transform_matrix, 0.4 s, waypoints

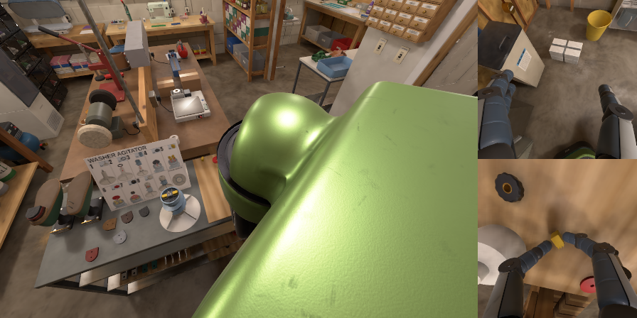R 351 -716 37, 0 0 -100, 35 94 1, 45, tips 0 -17 145, 12 16 147, -12 74 147. L 224 658 121, 24 63 -74, 83 -52 -18, 126, tips 0 75 145, 12 -74 147, -12 -74 147. Base. Head -66 50. Camera 64 -72 908, 26 -59 -77, -91 -41 0
right matrix: -0.937 0.350 0.003 0.351 0.350 0.937 0.005 -0.716 -0.001 0.005 -1.000 0.037; gripper: 0.045; thumb: 0.000 -0.017 0.145; index: 0.012 0.016 0.147; middle: -0.012 0.074 0.147
left matrix: 0.498 0.834 0.237 0.224 0.573 -0.522 0.632 0.658 0.651 -0.179 -0.738 0.121; gripper: 0.126; thumb: 0.000 0.075 0.145; index: 0.012 -0.074 0.147; middle: -0.012 -0.074 0.147
base: 0.000 0.000 0.000
head: -1.148 0.871

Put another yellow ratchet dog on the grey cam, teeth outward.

right matrix: -0.937 0.349 0.003 0.351 0.349 0.937 0.003 -0.716 -0.002 0.004 -1.000 0.035; gripper: 0.042; thumb: 0.000 -0.015 0.146; index: 0.012 0.013 0.147; middle: -0.012 0.074 0.146
left matrix: 0.498 0.834 0.238 0.224 0.574 -0.522 0.631 0.658 0.651 -0.178 -0.738 0.121
